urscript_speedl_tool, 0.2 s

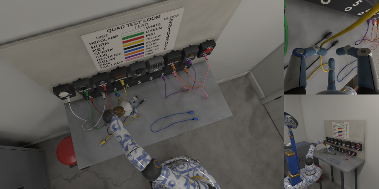R -57 1157 326, 43 77 47, 90 -33 -29, 26, tips 0 -21 132, 19 11 133, -18 10 133. Base. Camera 1225, 0 95 32, 100 0 0

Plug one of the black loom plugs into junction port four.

speedl(in_tool([-0.021, -0.058, 0.096, 0.00, 0.00, 0.00]), a=5)
rq_move(208)
set_thumb([0.000, 0.000, 0.000])
set_index([0.000, 0.000, 0.000])
set_middle([0.000, 0.000, 0.000])
set_base([0.000, 0.000, 0.00])
